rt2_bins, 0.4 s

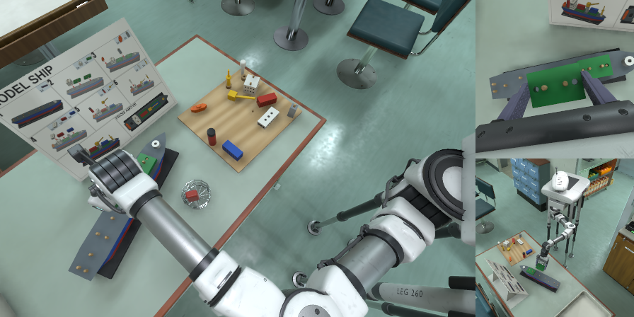R 890 214 1059, 48 2 -87, 4 -100 0, 84. Base. Camera 556 267 1625, 13 -40 -91, -92 -38 3

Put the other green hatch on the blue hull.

0 140 151 74 128 128 126 85 128 128 128
